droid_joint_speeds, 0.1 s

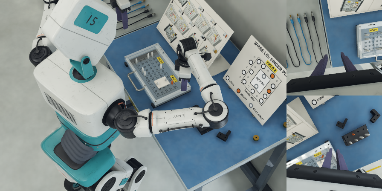R joints 104 51 -90 111 -78 96 -62, 418 -220 94, 1 0 -100, -84 -55 -1, 18. L joints 102 41 -86 84 -82 103 -157, 514 241 128, 0 0 -100, -36 -93 0, 56. Torso joints 291. Base. Camera -398 -762 1402, 41 40 -82, 66 -75 -4

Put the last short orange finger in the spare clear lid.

[0.04, 0.50, -0.02, 0.11, -0.01, 0.11, 1.00, 0.86, 0.00, 0.00, 0.00, 0.00, 0.00, 0.00, 0.00, 0.57, 0.000, 0.000, 0.000, 0.00]
